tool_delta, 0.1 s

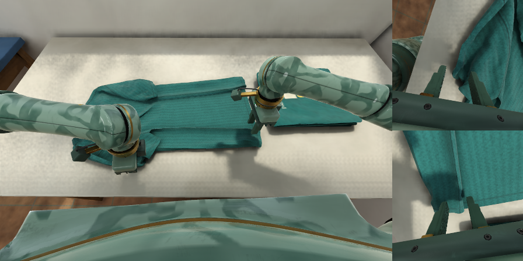R 196 465 263, 1 100 -9, -7 9 99, 34. L -191 451 134, -20 98 -3, -17 0 99, 43. Base. Camera 1311, 0 89 47, 100 0 0

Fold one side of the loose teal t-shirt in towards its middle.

R503505509498500501500 L498499512499500505500 B500500500
